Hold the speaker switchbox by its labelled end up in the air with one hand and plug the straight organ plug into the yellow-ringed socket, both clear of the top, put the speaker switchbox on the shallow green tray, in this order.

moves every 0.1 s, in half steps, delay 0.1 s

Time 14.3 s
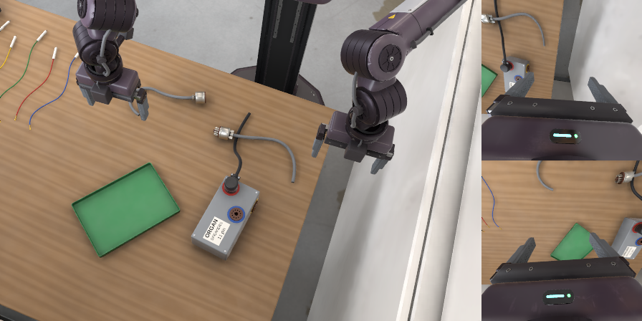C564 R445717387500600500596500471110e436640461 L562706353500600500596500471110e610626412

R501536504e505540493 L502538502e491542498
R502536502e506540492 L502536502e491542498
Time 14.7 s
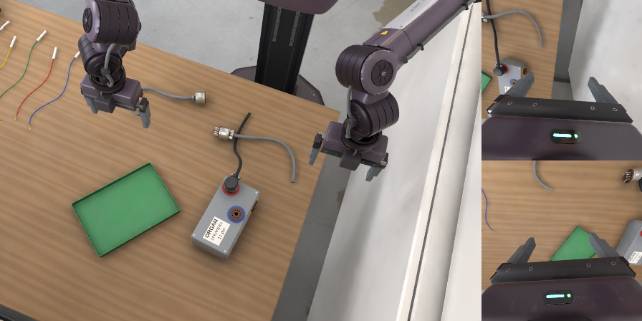C564 R445727387500600500596500471110e437650461 L562716353500600500596500471110e610637412

hold
hold
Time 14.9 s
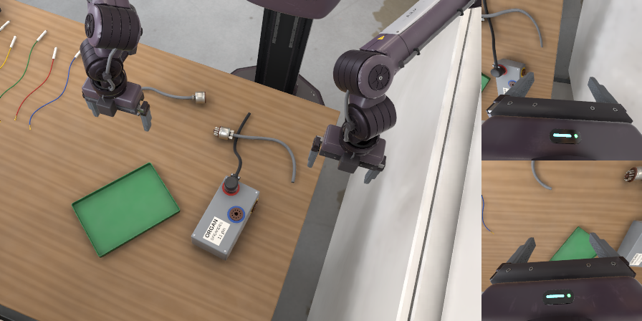C564 R445728387500600500596500471110e437651461 L562717353500600500596500471110e609638412

R503500503
hold
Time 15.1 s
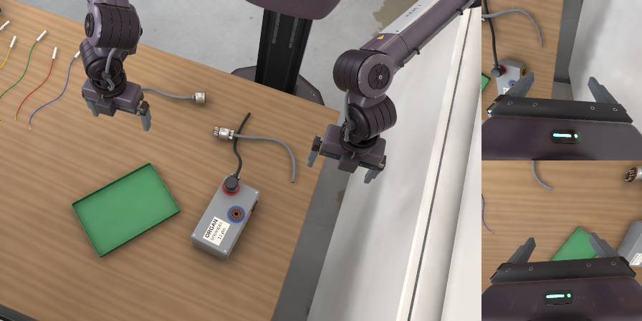C564 R445727387500600500596500471110e437651461 L562717353500600500596500471110e609638412

hold
R497500505497496503500 L497502505500502500460
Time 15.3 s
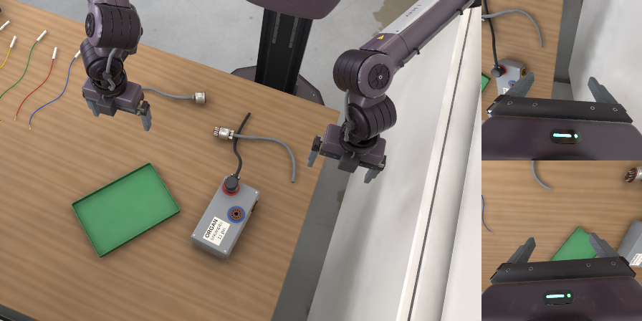C564 R445728387500600500596500471110e437651461 L562717353500600500596500471110e609638412

R494498512493490504500e491492516 L494504510500506500460
R488498519489484507500e483484535 L487506515500510500460
